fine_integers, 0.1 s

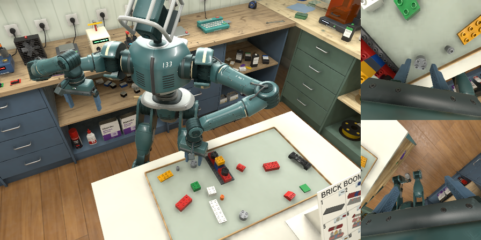R 345 -234 286, 0 0 -100, 0 -100 0, 110. L 355 215 40, -1 0 -100, -19 -98 0, 47. Base. Camera 1065 306 958, -71 -15 -68, -18 98 -2
34489,-23400,28607,-31415,4,-1,11000,35520,21467,3981,-31262,3071,111,4677,0,0,0

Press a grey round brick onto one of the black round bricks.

34477,-23385,28589,-31415,1,-5,11000,35497,21565,2681,-31264,3054,94,4677,-4,-3,0
